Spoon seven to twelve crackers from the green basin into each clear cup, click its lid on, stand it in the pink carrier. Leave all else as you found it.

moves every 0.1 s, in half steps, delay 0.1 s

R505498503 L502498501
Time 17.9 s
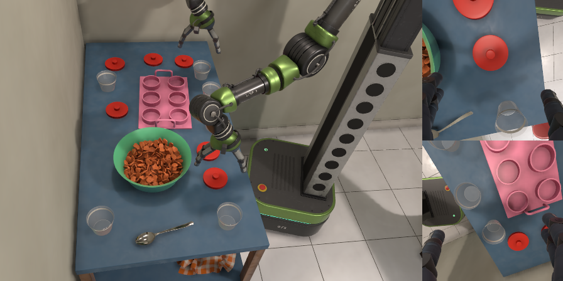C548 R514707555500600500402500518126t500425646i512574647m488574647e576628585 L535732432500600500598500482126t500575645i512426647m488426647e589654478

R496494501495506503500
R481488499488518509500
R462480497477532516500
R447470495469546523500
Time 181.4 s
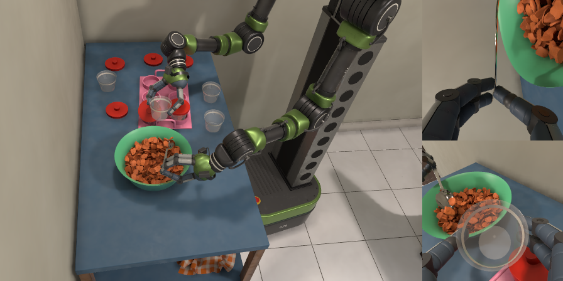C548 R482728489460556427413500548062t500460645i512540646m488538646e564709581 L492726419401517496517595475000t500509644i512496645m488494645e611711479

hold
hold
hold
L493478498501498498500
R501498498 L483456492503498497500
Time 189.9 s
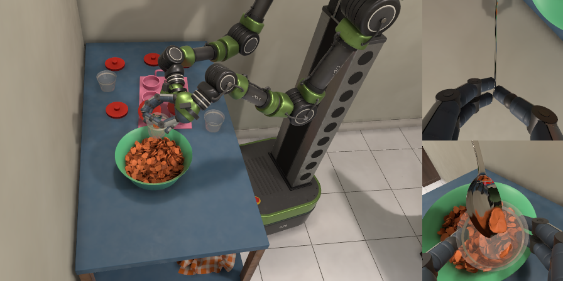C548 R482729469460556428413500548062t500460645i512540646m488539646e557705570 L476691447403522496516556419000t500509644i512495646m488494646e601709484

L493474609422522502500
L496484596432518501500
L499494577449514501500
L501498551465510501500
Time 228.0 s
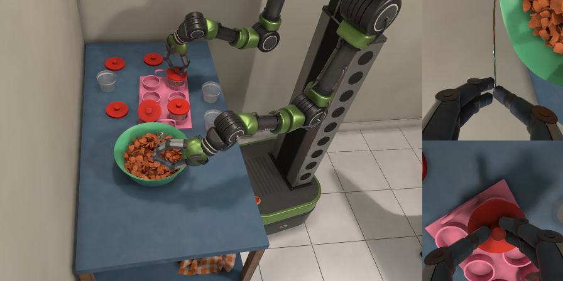C548 R492742562500600500594500466015t500488644i512517646m488524646e583713592 L485720427402519495520590461000t500509644i512495646m488495646e609711480

Rm500507500
Rt500489501i500506500m500503500
Rt500495501i500502500m500497500
Rm500495500
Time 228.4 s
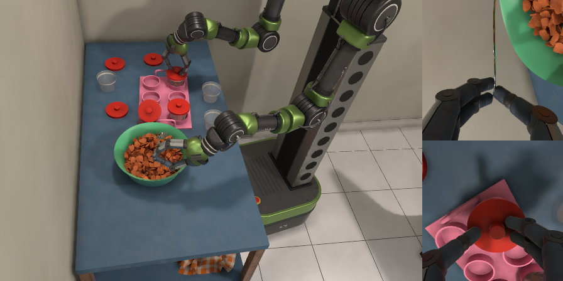C548 R492742562500600500594500466035t500475645i512526646m488530646e583713592 L485720427402519495520590461000t500509644i512495646m488495646e609711480

Rm500496500
Rt500499500
hold
hold
R502476501
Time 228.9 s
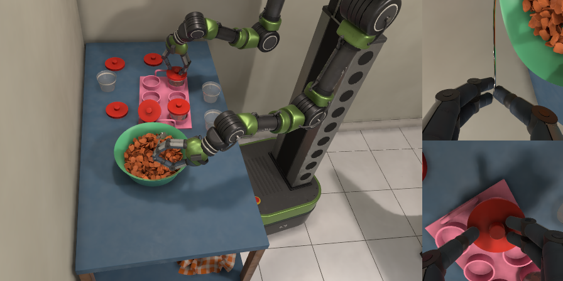C548 R492742562500600500594500466035t500473645i512526646m488526646e583713592 L485720427402519495520590461000t500509644i512495646m488495646e609711480

R500452500496502501500t500495500i500504500m500504500
R496434499485516504500t500487500i500513500m500513500
R489436499469532506500t500479500i500521500m500521500
R482450501455548510500t500475500i500526500m500526500
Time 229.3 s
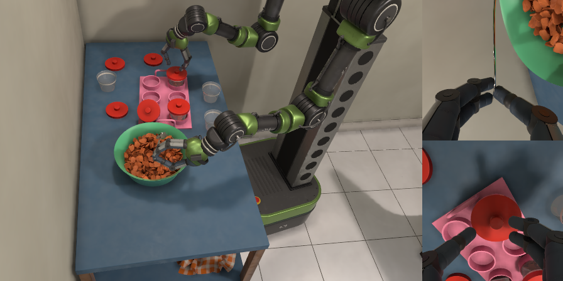C548 R492734562499600495592499462049t500466646i512532647m488532647e581713591 L485720427402519495520590461000t500509644i512495646m488495646e609711480

R475468500449556509500t500478500i500522500m500522500
R471482499444558508500
R468488498444560506500
R466490496443560504500
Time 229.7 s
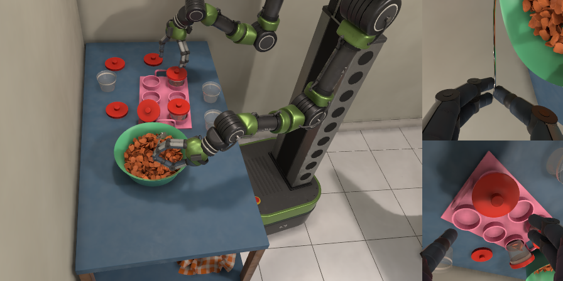C548 R487729561488594468576488437097t500442646i512556647m488556647e580713591 L485720427402519495520590461000t500509644i512495646m488495646e609711480

R464492495445560502500
R461496494444558500500m500501500
R459498494444558498500
R457498495441558497500
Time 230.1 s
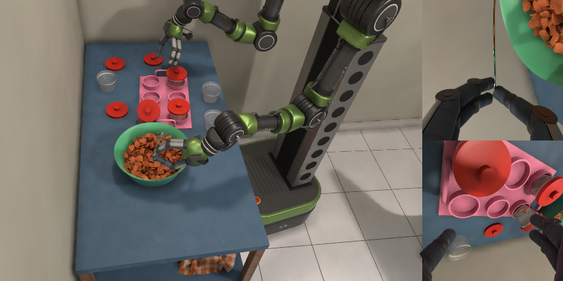C548 R480728559473579446551464422099t500441646i512557647m488557647e581713593 L485720427402519495520590461000t500509644i512495646m488495646e609711480

R457498495440558493500
R457500495442556490500
R457500495441556488500
R457500493443556486500
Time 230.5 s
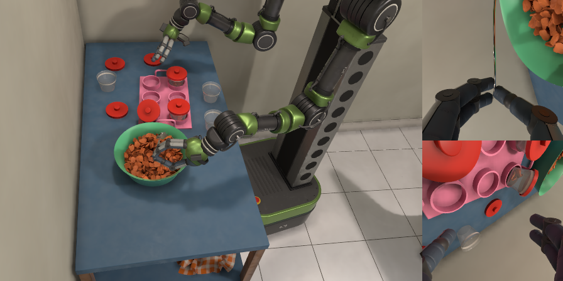C548 R472727557455560434523436427099t500441646i512557647m488558647e581713593 L485720427402519495520590461000t500509644i512495646m488495646e609711480

R457502493442556484500
R457502493442554482500
R457502493441554480500
R455502495440552476500
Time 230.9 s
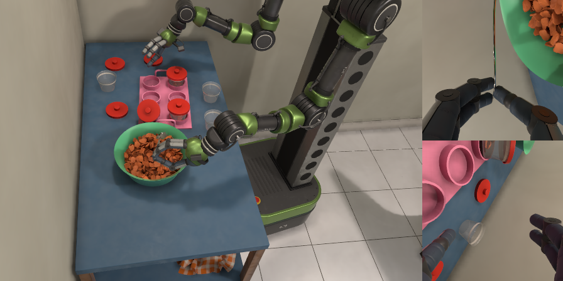C548 R464727556439542433495414450099t500441646i512557647m488558647e580713593 L485720427402519495520590461000t500509644i512495646m488495646e609711480

R455504493442552474500
R457506493443550471500
R457506493443550471500
R457506493444548469500
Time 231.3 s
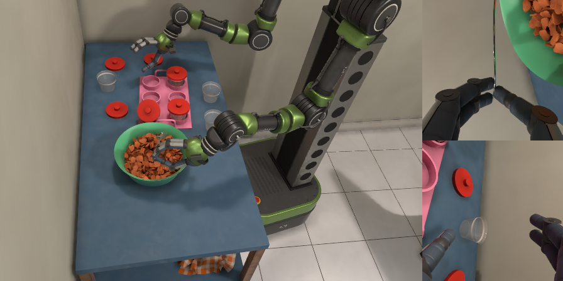C548 R456728554425532442470405486099t500441646i512557647m488558647e577713593 L485720427402519495520590461000t500509644i512495646m488495646e609711480

R457508493443548465500
R457510493445548463500
R459512492444548461500
R459512494446546460500
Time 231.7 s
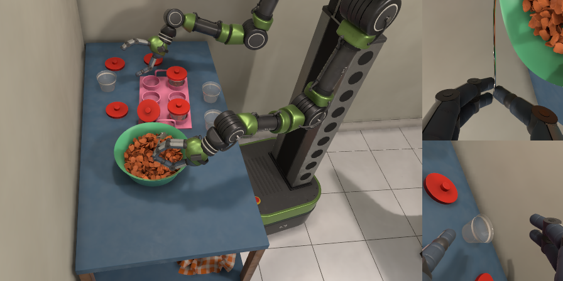C548 R448730553417531454453416527099t500441646i512557647m488558647e572712593 L485720427402519495520590461000t500509644i512495646m488495646e609711480

R459514494446544458500
R457514495447544456500
R459516494449544453500
R459514494451544453500
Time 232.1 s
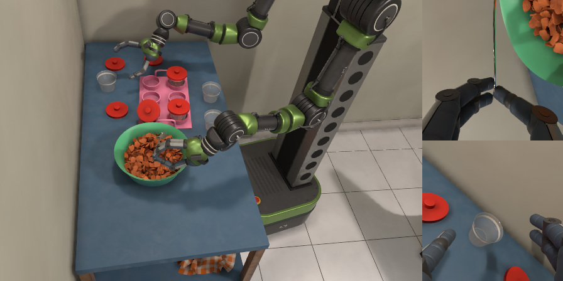C548 R441732552415540466447443563099t500441646i512557647m488558647e565710592 L485720427402519495520590461000t500509644i512495646m488495646e609711480

R461514494450542451500
R461514494452540452500
R464512495455538454500
R470510497463532460500
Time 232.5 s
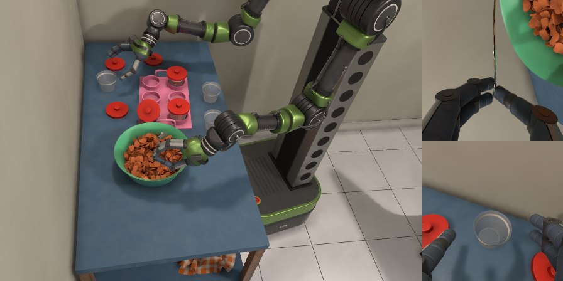C548 R434736551421555473455479587099t500441646i512557647m488558647e557708591 L485720427402519495520590461000t500509644i512495646m488495646e609711480

R481506499472524470500
R489504499483514482500
hold
hold
